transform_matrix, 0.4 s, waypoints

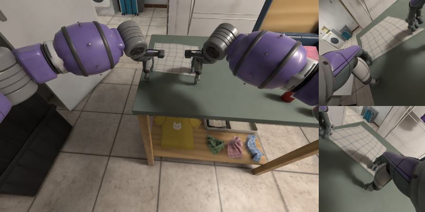R 662 -105 19, 0 0 -100, 100 6 0, 56, tips 15 11 125, 21 80 125, 4 83 126, -13 83 122. L 654 93 20, 0 0 -100, -100 6 0, 57, tips 15 -11 124, 21 -83 125, 4 -83 125, -13 -84 122. Base. Head 5 52. Camera 189 6 395, 61 5 -79, 9 -100 0
right matrix: -0.055 0.998 0.000 0.662 0.998 0.055 -0.004 -0.105 -0.004 -0.001 -1.000 0.019; gripper: 0.056; thumb: 0.015 0.011 0.125; index: 0.021 0.080 0.125; middle: 0.004 0.083 0.126; ring: -0.013 0.083 0.122
left matrix: -0.055 -0.998 -0.001 0.654 -0.998 0.055 0.004 0.093 -0.004 0.001 -1.000 0.020; gripper: 0.057; thumb: 0.015 -0.011 0.124; index: 0.021 -0.083 0.125; middle: 0.004 -0.083 0.125; ring: -0.013 -0.084 0.122
base: 0.000 0.000 0.000
head: 0.088 0.907

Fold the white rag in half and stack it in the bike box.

right matrix: -0.056 0.998 0.000 0.679 0.998 0.056 -0.005 -0.103 -0.005 -0.001 -1.000 0.021; gripper: 0.057; thumb: 0.015 0.010 0.125; index: 0.021 0.082 0.125; middle: 0.004 0.083 0.125; ring: -0.013 0.084 0.122
left matrix: -0.055 -0.998 0.000 0.692 -0.998 0.055 0.003 0.096 -0.003 0.000 -1.000 0.022
head: 0.089 0.907
